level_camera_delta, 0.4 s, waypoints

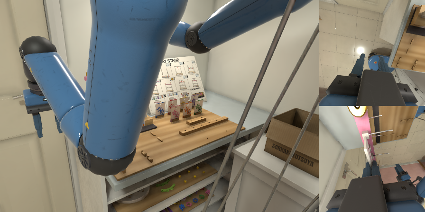R -160 162 882, -35 91 -24, 57 0 -82, 6. L -308 304 558, -8 99 9, 82 2 57, 42. Base. Camera 483, 1 37 93, 100 -2 0

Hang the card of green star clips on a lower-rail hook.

R500501500500500500516 L500500500 B500500500
